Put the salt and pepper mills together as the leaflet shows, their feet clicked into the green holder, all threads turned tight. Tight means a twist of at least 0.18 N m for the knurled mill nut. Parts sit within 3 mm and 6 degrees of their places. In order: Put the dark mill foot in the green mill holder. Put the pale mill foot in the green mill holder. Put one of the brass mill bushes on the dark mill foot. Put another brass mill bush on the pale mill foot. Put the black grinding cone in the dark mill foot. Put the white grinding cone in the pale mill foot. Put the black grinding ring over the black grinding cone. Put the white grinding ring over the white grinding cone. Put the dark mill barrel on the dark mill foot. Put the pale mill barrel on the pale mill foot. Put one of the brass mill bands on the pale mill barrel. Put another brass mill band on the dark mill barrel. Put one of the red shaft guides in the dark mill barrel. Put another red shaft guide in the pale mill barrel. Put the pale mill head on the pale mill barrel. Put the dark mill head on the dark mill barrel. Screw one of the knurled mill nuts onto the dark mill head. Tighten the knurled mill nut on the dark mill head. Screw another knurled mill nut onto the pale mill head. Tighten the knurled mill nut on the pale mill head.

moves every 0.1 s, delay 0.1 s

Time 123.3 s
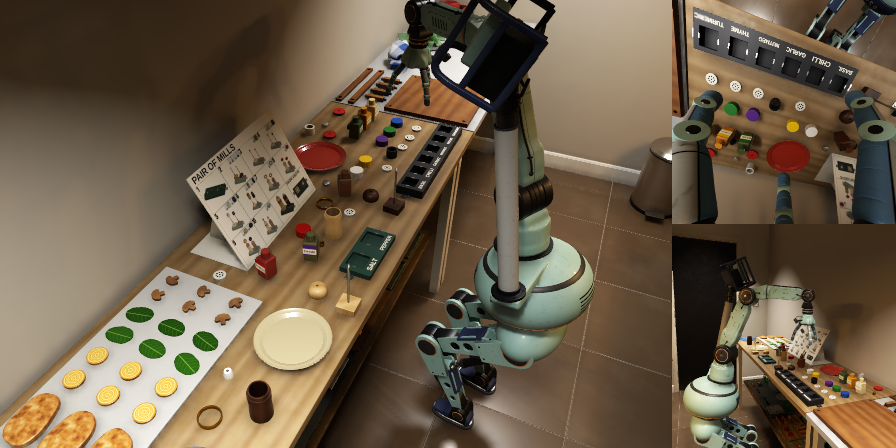C539 R565702673501600500439501421142t500418647i571541647m429541647e608644598

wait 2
R500501500
Re500494500
Re501490500
Re501488500
Re500488500
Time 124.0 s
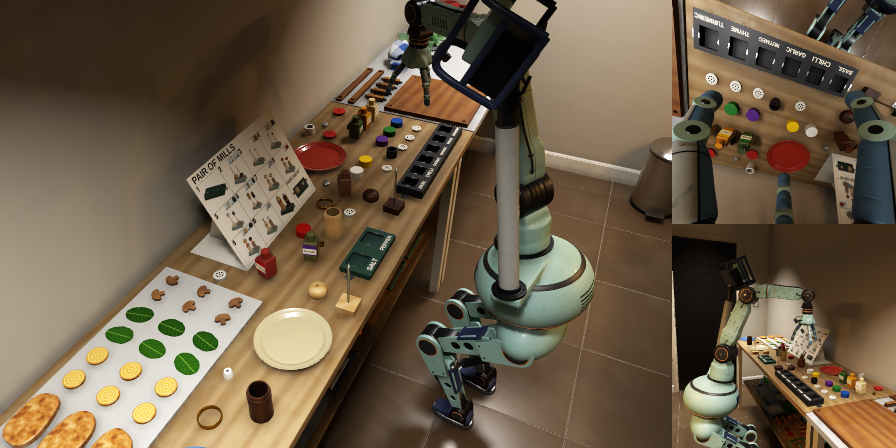C539 R565702673501600500439501421142t500418647i571541647m429541647e608641598

Re500485500
R500501500e500483501
Re500482501
Re500482501
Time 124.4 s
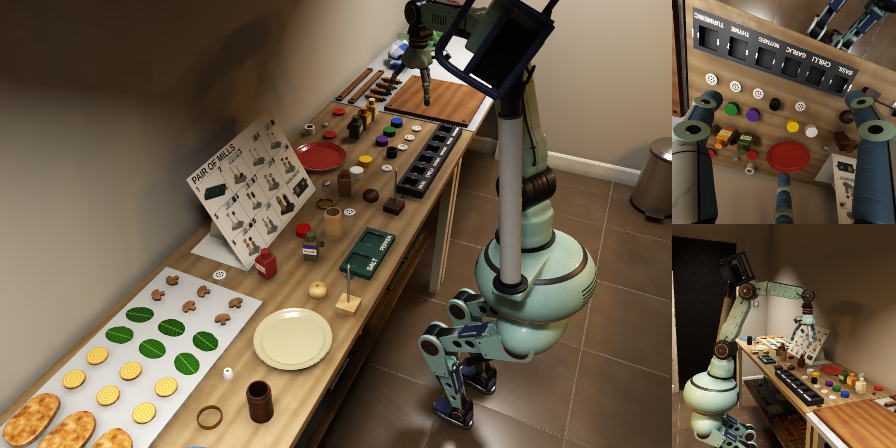C539 R565702673501600500439500421142t500418647i571541647m429541647e608633599

Re499482502
Re499481502
Re499481502
Re498481503
